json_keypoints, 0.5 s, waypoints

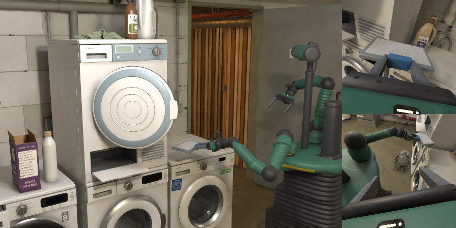R 306 -87 356, 6 80 -59, 95 14 28, 110. L 517 499 148, 94 24 -26, 25 -97 0, 59. Base. Camera -1151 2216 851, 74 -65 -20, -66 -75 0
{"right": {"points": [299.5, -183.4, 427.1, 244.8, -96.0, 337.7, 368.1, -77.8, 374.7]}, "left": {"points": [404.7, 470.4, 178.7, 526.9, 461.1, 148.0, 507.0, 537.8, 147.9]}, "base": [0.0, 0.0, 0.000]}

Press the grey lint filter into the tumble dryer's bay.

{"right": {"points": [299.0, -183.1, 427.3, 244.4, -95.7, 337.8, 367.6, -77.4, 374.9]}, "left": {"points": [404.1, 470.6, 178.6, 525.2, 466.0, 148.3, 507.7, 533.4, 148.3]}, "base": [-53.9, 158.2, -0.073]}
